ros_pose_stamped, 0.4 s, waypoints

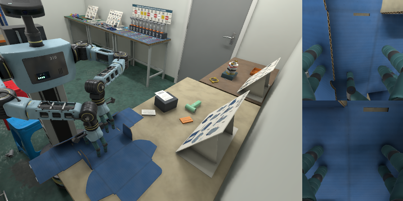R 554 -26 816, 0 0 -100, -100 1 0, 86, tips 19 -51 131, 19 51 131, -19 50 131, -19 -51 131. L 501 66 863, 17 0 -99, 99 -1 17, 87, tips 18 51 131, 19 -52 131, -19 -52 130, -19 51 131. Base. Camera 1045 -247 1460, -50 64 -58, 75 65 7
right_pose: {position: {x: 0.5538, y: -0.0258, z: 0.8163}, orientation: {x: -0.703, y: 0.711, z: 0.002, w: 0.000}}
right_gripper: {position: 0.0856}
right_thumb: {thumb_x: 0.0186, thumb_y: -0.0509, thumb_z: 0.1310}
right_index: {index_x: 0.0186, index_y: 0.0509, index_z: 0.1312}
right_middle: {middle_x: -0.0186, middle_y: 0.0503, middle_z: 0.1313}
right_ring: {ring_x: -0.0186, ring_y: -0.0507, ring_z: 0.1310}
left_pose: {position: {x: 0.5013, y: 0.0659, z: 0.8628}, orientation: {x: 0.708, y: 0.701, z: 0.060, w: 0.061}}
left_gripper: {position: 0.0874}
left_thumb: {thumb_x: 0.0183, thumb_y: 0.0513, thumb_z: 0.1314}
left_index: {index_x: 0.0186, index_y: -0.0523, index_z: 0.1308}
left_middle: {middle_x: -0.0186, middle_y: -0.0525, middle_z: 0.1305}
left_ring: {ring_x: -0.0186, ring_y: 0.0505, ring_z: 0.1313}
base: {forward: 0.0000, left: 0.0000, turn_left: 0.000}

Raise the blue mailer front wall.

right_pose: {position: {x: 0.5536, y: -0.0262, z: 0.8104}, orientation: {x: -0.704, y: 0.711, z: 0.000, w: -0.001}}
right_gripper: {position: 0.0841}
right_thumb: {thumb_x: 0.0186, thumb_y: -0.0500, thumb_z: 0.1311}
right_index: {index_x: 0.0186, index_y: 0.0508, index_z: 0.1315}
right_middle: {middle_x: -0.0186, middle_y: 0.0515, middle_z: 0.1308}
right_ring: {ring_x: -0.0186, ring_y: -0.0507, ring_z: 0.1311}
left_pose: {position: {x: 0.4926, y: 0.0663, z: 0.8695}, orientation: {x: 0.707, y: 0.700, z: 0.072, w: 0.075}}
left_gripper: {position: 0.0708}
left_thumb: {thumb_x: 0.0183, thumb_y: 0.0515, thumb_z: 0.1313}
left_index: {index_x: 0.0186, index_y: -0.0463, index_z: 0.1318}
left_middle: {middle_x: -0.0186, middle_y: -0.0443, middle_z: 0.1320}
left_ring: {ring_x: -0.0186, ring_y: 0.0511, ring_z: 0.1312}
base: {forward: 0.0001, left: 0.0000, turn_left: 0.000}
